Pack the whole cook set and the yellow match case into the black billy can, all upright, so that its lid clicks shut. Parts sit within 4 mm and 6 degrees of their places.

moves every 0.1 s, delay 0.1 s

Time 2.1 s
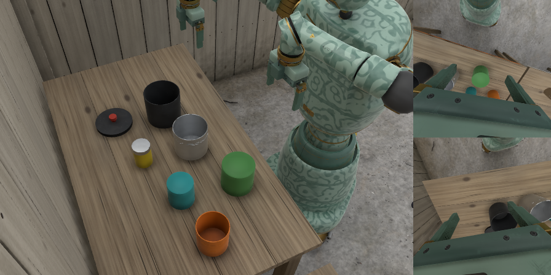C549 R484710544500600501551501414110e508678608 L552699460501600500550500413110e605649410

hold
B501499500
B503498501
R500500500 L500500500 B506495501
L500500500 B509493502
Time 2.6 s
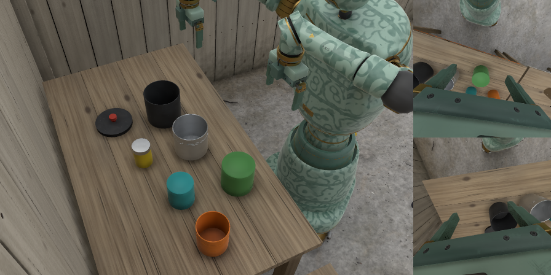C549 R483710544500600501551501414110e506678608 L551699460501600500550500414110e604649410

B512490502
B515488503
B518486503
B520485503
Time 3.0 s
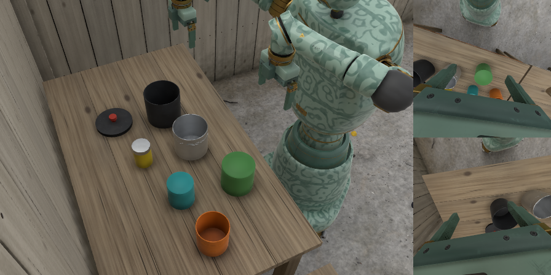C549 R475710544500600501551501414110e498678608 L544699460501600500551500414110e597649411

B522483504
B523482504
B524480505
B525480505
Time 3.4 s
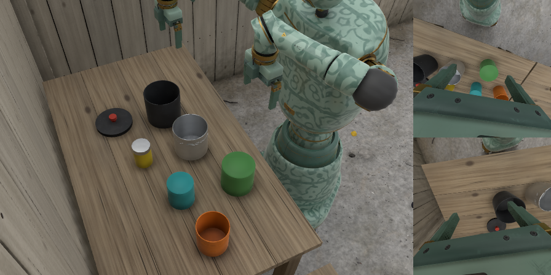C549 R465710544500600501552501415110e488678608 L534699461501600500552500414110e589649412

B526479505
B526479504
B526480504
R501499501 B526480505
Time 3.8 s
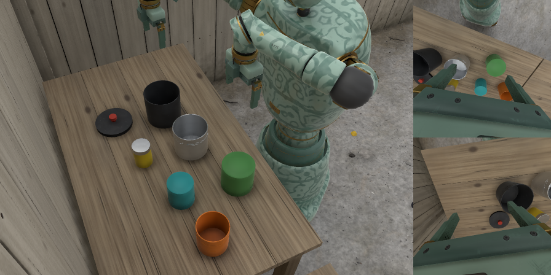C549 R451710543500600501553501415110e474678608 L521699462501600500553500415110e577649414

B524481505
B522482504
B520484503
B519485503
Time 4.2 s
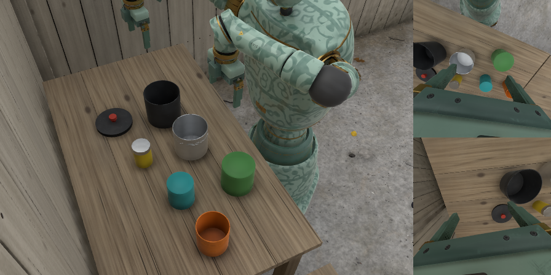C549 R437710543500600501555501416110e457678608 L508699462501600500554500416110e564649415

B517487503
B514489503
B511492502
B508494501
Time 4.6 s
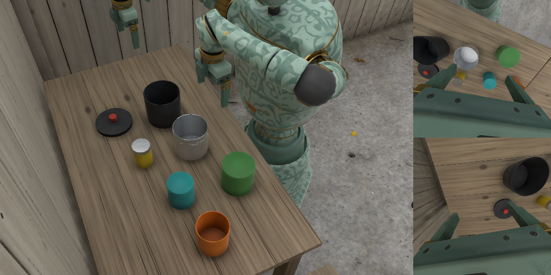C549 R429710543500600501555501417110e449678608 L501699462501600500555500416110e557649416

B505496501
hold
hold
hold
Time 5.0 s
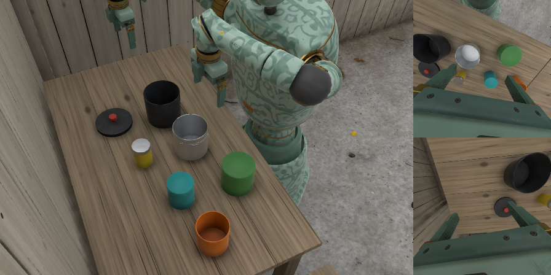C549 R427710543500600501555501417110e447678608 L499699462501600500555500416110e555649416

hold
hold
R504501496500501500500 L503502498500499500500
R509503491500502500500 L508505494500497500500
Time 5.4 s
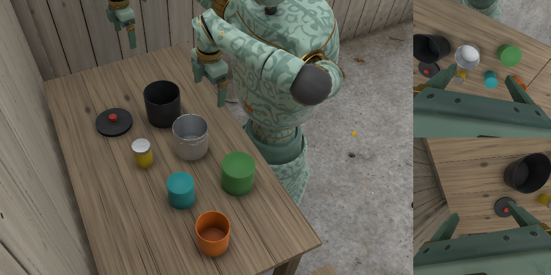C549 R428710542500600501555501416110e447678607 L500699462501600500555500417110e556649415

R516507481500505500500 L515511487500493500500
R523511471500507500460 L521516480500489500500
R530515462500509500460 L528522473500486500500
R534516458500510500465 L533525470500484500500
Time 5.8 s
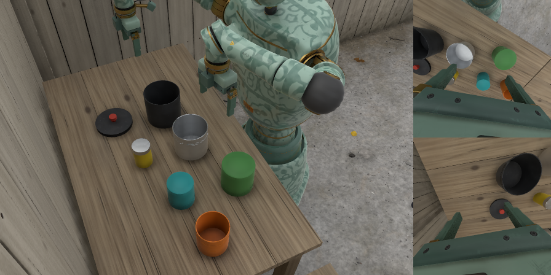C549 R437715531500600501547501412070e444677600 L508706454501600500567500426110e565653409

R536517457499510500500 L535527469500483500500
R537518456499511500500 L535527468500483500500
R536518456499511500500e493500454 L535527468500484500500
R536517456499511500500 L534527469500484500500
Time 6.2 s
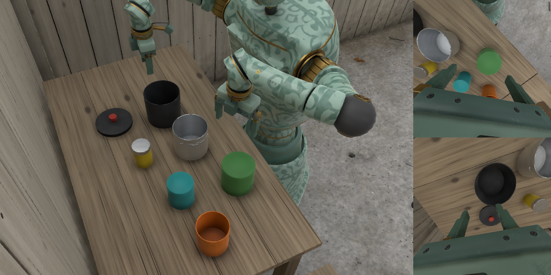C549 R450721515500600501534501406061e441675588 L521716442500600500581500442110e579660403

R537517456499511499500 L531524473500485500500
R537517456499510499500 L525519478500488500500
R536518456499510500500 L517513484500492500500
R536518455499511500500e509504446 L510508490499495499500
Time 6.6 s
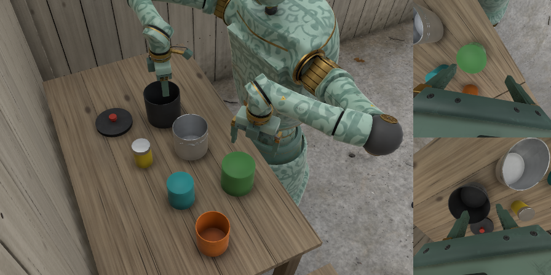C549 R466730495500600501518501402061e441674562 L533726431499600501592501460110e599674400

R536518456499511500500e513506446 L505503496499497499500
R535518458499511499500e516505450
R530517463499509499500e516507458
R524516470499507500500e514509467
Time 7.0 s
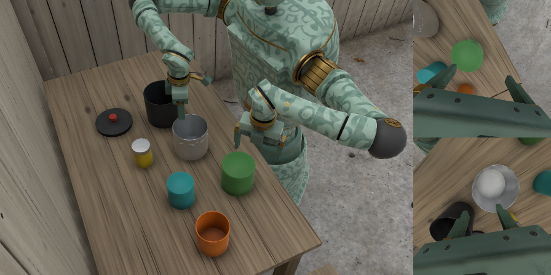C549 R480738477500600501503501400061e448676541 L534727430500600500593500462110e601675400

R516513480499505500500
R509509489499503500500
R503504496
hold
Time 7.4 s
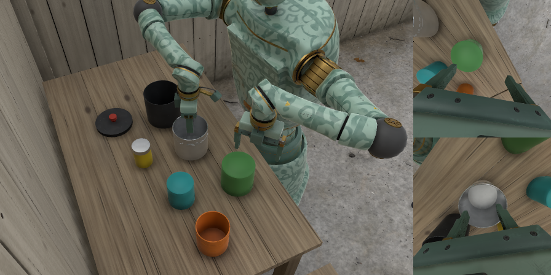C549 R485742471500600500498500400061e451679534 L534727430500600500593500462110e600675400

hold
hold
hold
R499502500
R498505500
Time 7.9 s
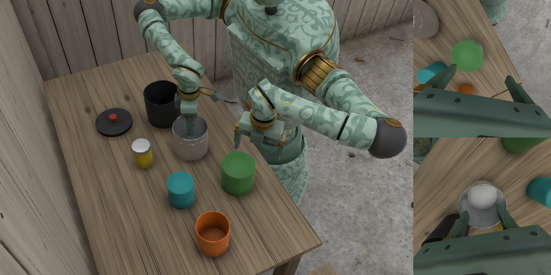C549 R485742471500600500498500400061e451679534 L534727430500600500593500462110e601675400

R498509500
R499512501
R499515501
R500516500
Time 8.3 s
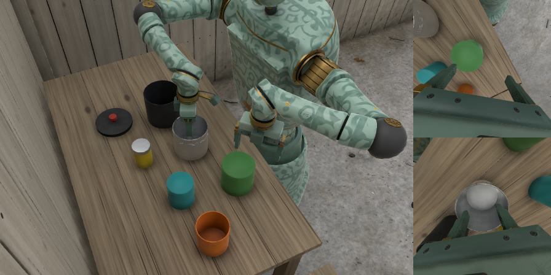C549 R484746472500600500498500400061e450681534 L534727430500600500593500462110e601675400

R500516500
R500515500
R500515501
R501514501
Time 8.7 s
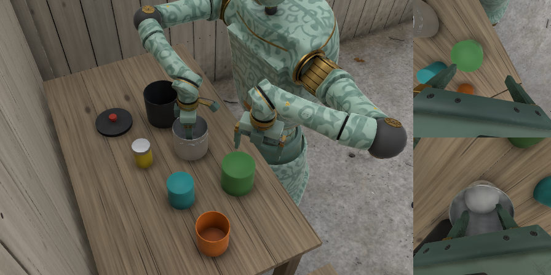C549 R484753471500600500498500400061e450685534 L534727430500600500593500462110e601675400

R501511500
R500507500
R500503500
R500501501500500500520
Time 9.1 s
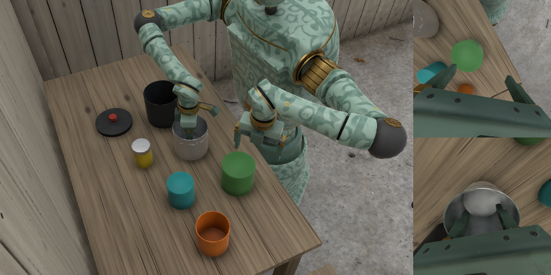C549 R484757471500600500498500400061e450689533 L534727430500600500593500462110e601675400

hold
R500499500
hold
hold
hold
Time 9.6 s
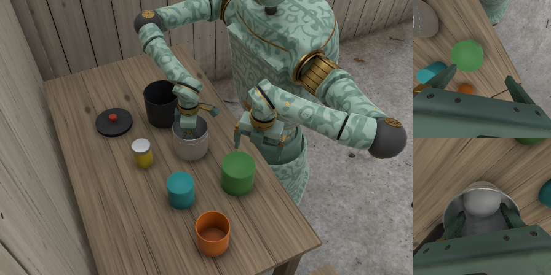C549 R484758471500600500498500400078e450689533 L534727430500600500593500462110e601675400

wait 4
R500493501 L498503502
R500486502 L494508504
R499476503e498485506 L487516507
R497467506e498481508 L481523510
R494457509e497473513 L479528511
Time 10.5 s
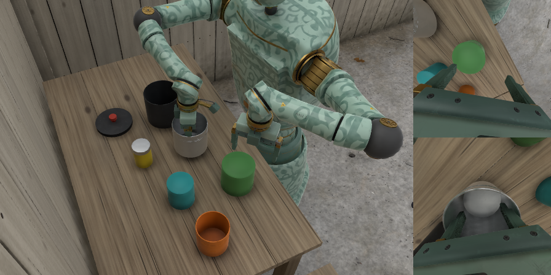C549 R484751472500600500498500400078e449683535 L530732432500600500593500462110e593674399

R492452513e497468518 L480528511
R490451516e498468520 L486522508
R488453517e498469524 L492514505
R486462521e496478526 L497507502
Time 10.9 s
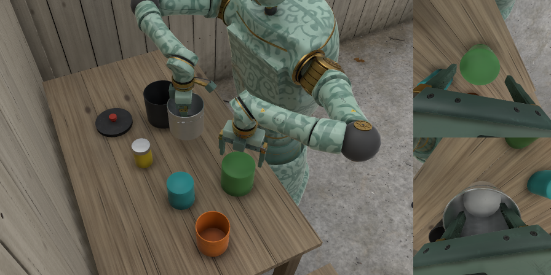C549 R479731478500600500498500400078e448670544 L523743435501600500593499462110e584676397

R483471526 L499502501
R478482532
R475491537
R472496541
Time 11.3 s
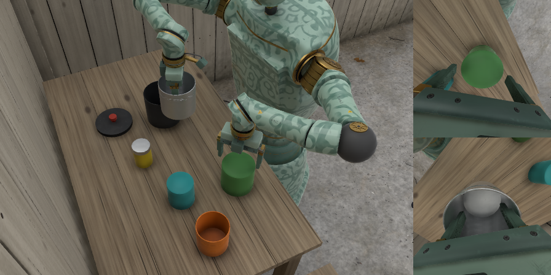C549 R472721489500600500498500400078e445666558 L523744436500600500593500462110e583676397

R471499542
R474502537e493510541
R479503530e495512533
R486504520e497509522
